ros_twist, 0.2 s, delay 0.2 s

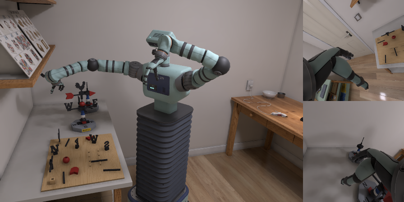R 455 -633 272, 7 -49 -87, -98 -21 4, 64, tips 13 1 104, 18 77 105, 3 77 105. L 418 196 503, 0 0 -100, -100 0 0, 81, tips 13 10 103, 18 -89 104, 3 -90 105. Base. Camera 1310 881 807, -75 -57 -34, -62 79 4

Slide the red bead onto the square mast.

right_twist: {linear: {x: 0.013, y: 0.014, z: 0.003}, angular: {x: -0.01, y: 0.01, z: 0.00}}
right_gripper: {position: 0.064}
right_thumb: {thumb_x: 0.000, thumb_y: 0.000, thumb_z: 0.000}
right_index: {index_x: 0.000, index_y: 0.000, index_z: 0.000}
right_middle: {middle_x: 0.000, middle_y: 0.000, middle_z: 0.000}
left_twist: {linear: {x: 0.016, y: 0.017, z: -0.008}, angular: {x: -0.01, y: 0.01, z: 0.00}}
left_gripper: {position: 0.081}
left_thumb: {thumb_x: 0.000, thumb_y: 0.000, thumb_z: 0.000}
left_index: {index_x: 0.000, index_y: 0.000, index_z: 0.000}
left_middle: {middle_x: 0.000, middle_y: 0.000, middle_z: 0.000}
cmd_vel: {linear: {x: 0.143, y: 0.172}, angular: {z: 0.00}}
